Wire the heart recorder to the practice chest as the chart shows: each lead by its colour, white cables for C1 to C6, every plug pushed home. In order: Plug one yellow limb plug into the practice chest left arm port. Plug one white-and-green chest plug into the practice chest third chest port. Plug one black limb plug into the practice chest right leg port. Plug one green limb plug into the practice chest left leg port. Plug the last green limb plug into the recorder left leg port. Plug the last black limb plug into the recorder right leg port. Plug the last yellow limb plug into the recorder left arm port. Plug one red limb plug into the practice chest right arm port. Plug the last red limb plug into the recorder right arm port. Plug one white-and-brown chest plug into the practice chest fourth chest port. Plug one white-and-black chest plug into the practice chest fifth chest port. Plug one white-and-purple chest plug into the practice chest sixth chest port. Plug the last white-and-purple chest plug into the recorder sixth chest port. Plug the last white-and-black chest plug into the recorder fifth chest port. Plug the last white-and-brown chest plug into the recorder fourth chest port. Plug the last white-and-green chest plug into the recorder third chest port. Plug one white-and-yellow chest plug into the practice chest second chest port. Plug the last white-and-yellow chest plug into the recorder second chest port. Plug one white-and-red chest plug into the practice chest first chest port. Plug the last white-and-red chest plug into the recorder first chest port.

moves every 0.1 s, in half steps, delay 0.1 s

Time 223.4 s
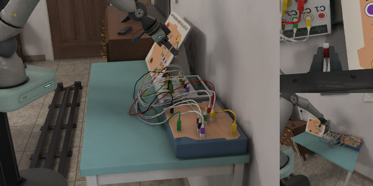C523 R536604582566575508490498599011e422510569

R503568500496496495500
R499554502498498496500
R500536500
R500516500
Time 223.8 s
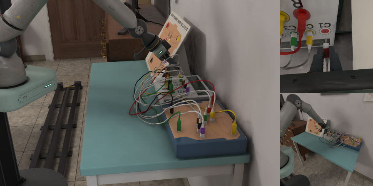C523 R537616583568573508488500599011e428515571

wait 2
R500500500
hold
R500502500
R500506500
R500510500
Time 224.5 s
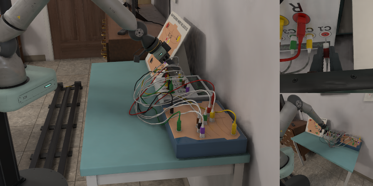C523 R537617583568573508488500599011e428516571

R500510500
R500510500
R500512500
R500512500
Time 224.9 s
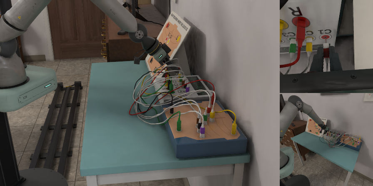C523 R537619583568573508488500599011e429517571

R500512500
R500514500
R500516500
R500516500
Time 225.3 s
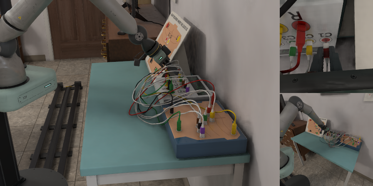C523 R537621582568572508488500599011e430517571

R500518500
R500522500
R500526500
R500528500
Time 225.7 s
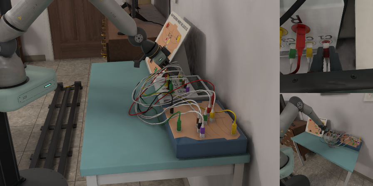C523 R537622582569572508488500599011e431518571

R500502500500500500500
R500502500500500503500
hold
hold
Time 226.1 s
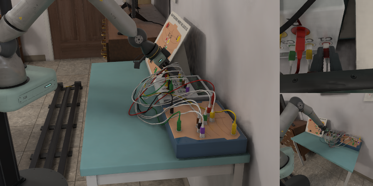C523 R537622582569572508488499599011e431518571

hold
hold
R500502500499500502510
R500502500499500502508
hold
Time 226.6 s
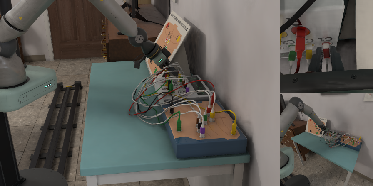C523 R537623582568573508488500599019e431518571

hold
R497498500
R490484500
R480466498
